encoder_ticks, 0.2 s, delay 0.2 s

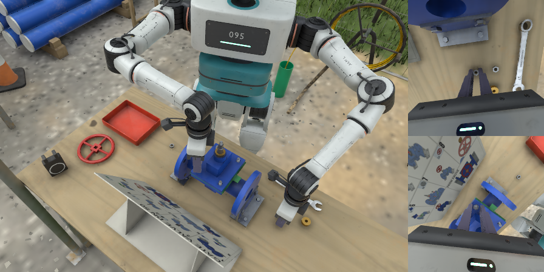R joints 94 15 -92 81 -86 90 149, 494 -34 183, 0 0 -100, -99 -13 0, 23. L joints 93 36 -123 77 -79 60 106, 532 268 18, 0 0 -100, -93 36 0, 16. Torso joints 355. Base. Camera 991 87 962, -61 -13 -78, -24 97 3
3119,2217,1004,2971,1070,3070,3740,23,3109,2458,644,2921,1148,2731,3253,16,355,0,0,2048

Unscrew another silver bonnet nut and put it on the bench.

3115,2217,1001,2972,1067,3066,3740,23,3106,2457,642,2920,1145,2726,3254,32,354,0,0,2048
